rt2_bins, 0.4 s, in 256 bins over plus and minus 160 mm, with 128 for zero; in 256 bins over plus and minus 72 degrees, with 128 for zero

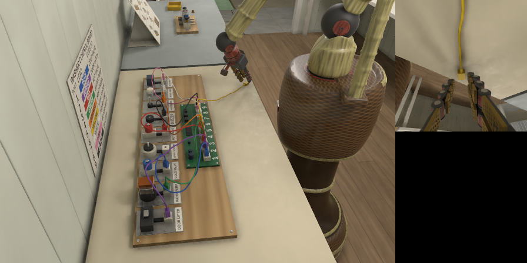R 349 -167 45, -33 -47 -82, 82 -57 0, 27. Base. Camera 358 1230 807, 12 -78 -62, -99 -15 -1

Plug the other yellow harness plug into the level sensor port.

0 127 128 117 129 128 127 203 128 128 128
